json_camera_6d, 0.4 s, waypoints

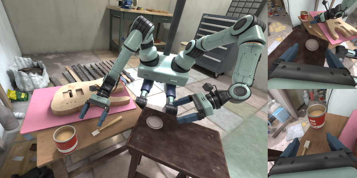R -209 150 604, -36 87 -32, -92 -29 26, 94. L 190 97 540, -88 36 33, 9 -54 84, 94. Camera 546, 11 -83 -55
{"right": {"position": [-0.209, 0.150, 0.604], "rotation": [-0.137, -0.390, -0.911, -0.921, -0.288, 0.262], "gripper": 0.094}, "left": {"position": [0.190, 0.097, 0.540], "rotation": [-0.473, -0.765, -0.438, 0.093, -0.537, 0.838], "gripper": 0.094}}

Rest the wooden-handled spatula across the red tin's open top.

{"right": {"position": [-0.181, 0.138, 0.607], "rotation": [-0.174, -0.423, -0.889, -0.878, -0.342, 0.334], "gripper": 0.036}, "left": {"position": [0.214, 0.089, 0.532], "rotation": [-0.474, -0.743, -0.472, 0.024, -0.546, 0.837], "gripper": 0.094}}
